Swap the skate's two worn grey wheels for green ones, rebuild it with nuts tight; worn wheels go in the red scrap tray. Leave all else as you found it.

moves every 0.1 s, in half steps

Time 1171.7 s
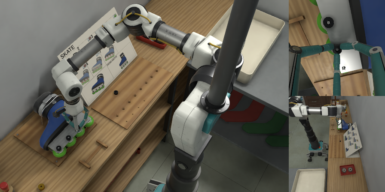C553 R442849467500600500495500600016t500486699i513507699m487507699e504740520

R501498498502650501500
R499498497500648500500
R501498498499648502500e496486495
R501498498499648502500
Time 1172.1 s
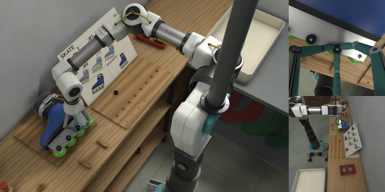C553 R442849467500600500574500567016t500486699i513507699m488507699e503739519

R501496498500648500500
R501498498500648500500
R501498498500650500500
R501498498500650500500
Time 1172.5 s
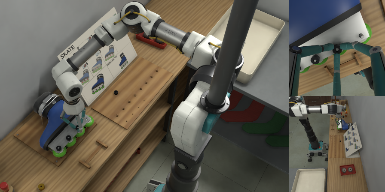C553 R442849467500600500599500484016t500486699i513507699m488507699e503736518

R502498497500650500500e494484494
R502498497500648500500
R502496497500648500500
R502496497500648500500
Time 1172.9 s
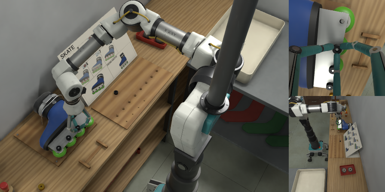C553 R442849467500600500550500413016t500486699i513507699m488507699e502733517

R502498497500648500500
R502498497500648500500t500508498i489495496m509494497
R502498497499648502500t500503499i496498499m503498499e495482490
R502498497499632502500t500499500i501500500m500501500
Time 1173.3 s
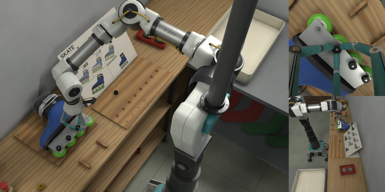C553 R442849467499600500464500407018t500485699i513507699m487507699e501731516

R500498496500550500500t500499500m499501500
R500498496500456500500t500499500i502501500m499501500
R499498497501384498500t500498500i502502500m498500500
R500498500500358500500
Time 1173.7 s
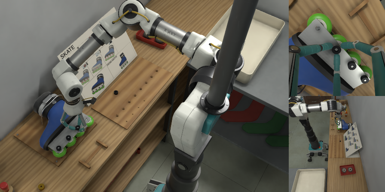C553 R442849467500600500487500401023t500482699i516508699m485509699e501731516

R501498498500352500500
R501498498500352500500t500499500i501501500m499501500
R502498497502352501500t500499500m499501500e503514507
R499498497502352501500t500499500m499501500
